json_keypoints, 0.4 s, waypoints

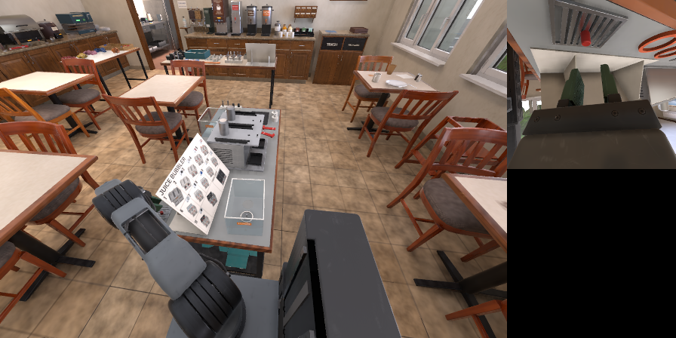R 460 -379 815, -54 -35 -77, 54 -84 0, 30. Base. Head -83 43. Camera -50 84 1530, 9 -73 -68, -99 -12 0
{"arm": {"points": [524.5, -337.5, 906.8, 446.1, -358.3, 814.9, 473.2, -400.0, 814.8]}, "base": [0.0, 0.0, 0.000], "head": [-1.451, 0.750]}

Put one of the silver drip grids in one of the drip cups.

{"arm": {"points": [523.4, -335.5, 859.5, 445.3, -356.4, 767.4, 472.4, -398.1, 767.3]}}
